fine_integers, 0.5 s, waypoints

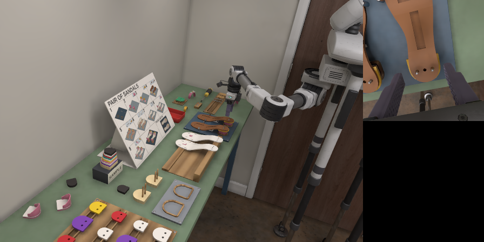R 610 43 85, 0 0 -100, 1 -100 0, 57. Base. Camera 373 1486 761, 29 -83 -47, -92 -38 11
61029,4300,8479,-31406,-86,66,5704,0,0,0

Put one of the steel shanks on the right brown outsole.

64946,-3757,9010,-31338,-82,-1,2404,-1,-1,0
